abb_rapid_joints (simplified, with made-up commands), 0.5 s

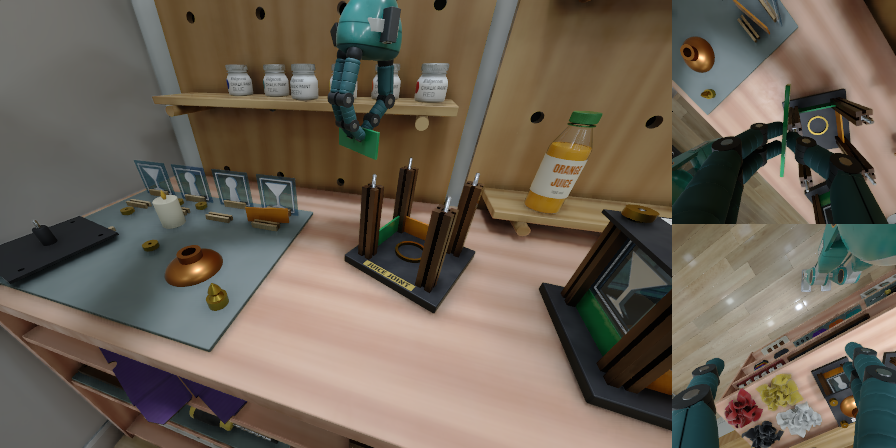R joints 112 108 -75 133 121 -97 -39, 270 -326 386, 0 0 -100, 0 100 0, 126, tips 0 -75 146, 12 74 147, -12 74 147. L joints 96 74 -87 95 -76 85 26, 469 310 243, -8 2 -100, 97 -24 -8, 0, tips 0 9 145, 12 -7 146, -12 -7 146. Torso joints 481. Base. Head 45 32. Camera 172 63 318, 60 60 -53, 71 -71 0
T_ROB_R: MoveAbsJ [111.7,108.1,-75.2,133.0,121.4,-97.4,-39.1], v10, fine, tool0;
T_ROB_R: g_MoveTo 126.1;
T_ROB_R: Set_thumb [0.0,-74.9,145.6];
T_ROB_R: Set_index [11.5,73.6,146.7];
T_ROB_R: Set_middle [-11.5,73.6,146.7];
T_ROB_L: MoveAbsJ [96.1,73.9,-86.9,95.0,-76.0,84.8,25.6], v10, fine, tool0;
T_ROB_L: g_MoveTo 0.0;
T_ROB_L: Set_thumb [0.0,8.9,144.9];
T_ROB_L: Set_index [11.5,-7.0,146.4];
T_ROB_L: Set_middle [-11.5,-7.2,146.3];
Set_torso [481.0];
Set_base [0.0,0.0,0.0];
Set_head [45.0,32.0];

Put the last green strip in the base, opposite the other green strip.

T_ROB_R: MoveAbsJ [111.6,108.1,-75.3,132.9,121.3,-97.3,-39.2], v10, fine, tool0;
T_ROB_L: MoveAbsJ [97.3,58.5,-85.5,87.9,-80.5,85.4,-10.9], v200, fine, tool0;
T_ROB_L: Set_thumb [0.0,-6.0,137.8];
T_ROB_L: Set_index [11.5,4.8,140.7];
T_ROB_L: Set_middle [-11.5,3.8,141.3];
Set_base [-0.1,0.1,0.0];
Set_head [44.8,32.0];
